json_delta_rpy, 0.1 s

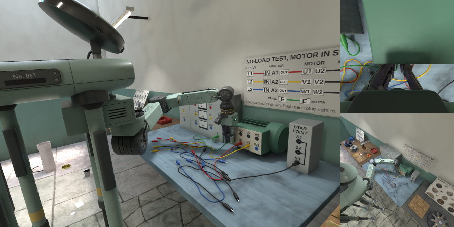R 729 -44 69, 9 0 -100, 0 -100 0, 11. Base. Camera 40 -646 437, 49 84 -23, 85 -52 -8

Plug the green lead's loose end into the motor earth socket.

{"arm": {"position": {"x": -1.6, "y": 0.0, "z": 0.0}, "grip": 0.00}}
